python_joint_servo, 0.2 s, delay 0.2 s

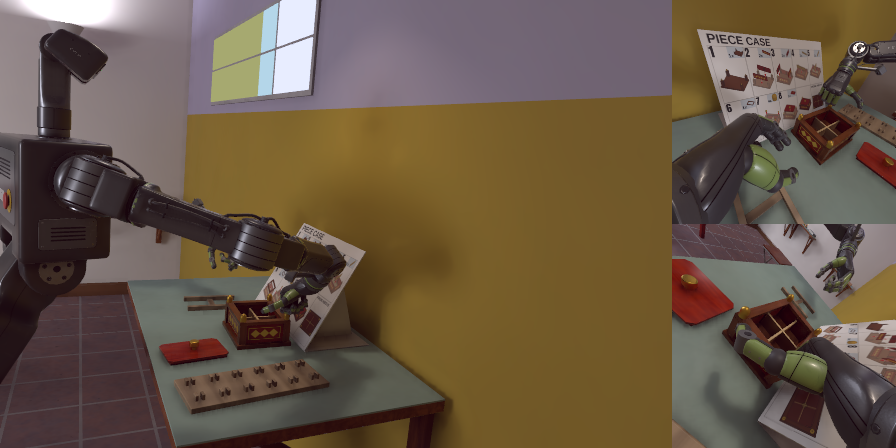R joints 70 42 -86 63 -59 66 95, 527 -221 63, 2 3 -100, -4 100 3, 0, tips 105 45 65, 19 37 68, 5 37 69, -10 40 66, -22 39 60. L joints 54 44 -60 79 115 -55 -8, 511 119 139, -38 -60 -70, -83 56 -3, 34, tips 15 -22 125, 23 -71 126, 6 -71 126, -10 -40 66, -22 -39 60. Torso joints 455. Base. Camera -259 -1228 535, 66 73 -15, 75 -66 10
right.servo_j([1.226, 0.738, -1.494, 1.107, -1.033, 1.147, 1.665])
right.gripper.move(0.000)
right.move_thumb(0.105, 0.045, 0.065)
right.move_index(0.019, 0.037, 0.068)
right.move_middle(0.005, 0.037, 0.069)
right.move_ring(-0.010, 0.040, 0.066)
right.move_little(-0.022, 0.039, 0.060)
left.servo_j([0.940, 0.766, -1.047, 1.375, 2.006, -0.953, -0.139])
left.gripper.move(0.034)
left.move_thumb(0.015, -0.022, 0.125)
left.move_index(0.023, -0.071, 0.126)
left.move_middle(0.006, -0.071, 0.126)
left.move_ring(-0.010, -0.040, 0.066)
left.move_little(-0.022, -0.039, 0.060)
torso.move(0.455)
base.move(0.000, 0.000, 0.000)

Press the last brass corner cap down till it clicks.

right.servo_j([1.293, 0.779, -1.506, 1.201, -1.062, 1.176, 1.763])
right.gripper.move(0.001)
right.move_index(0.020, 0.037, 0.074)
right.move_middle(0.005, 0.036, 0.072)
right.move_little(-0.021, 0.039, 0.059)
left.servo_j([0.939, 0.774, -1.047, 1.389, 2.005, -0.948, -0.133])
left.move_thumb(0.015, -0.021, 0.124)
left.move_index(0.023, -0.071, 0.125)
left.move_middle(0.005, -0.071, 0.126)
left.move_little(-0.021, -0.039, 0.060)
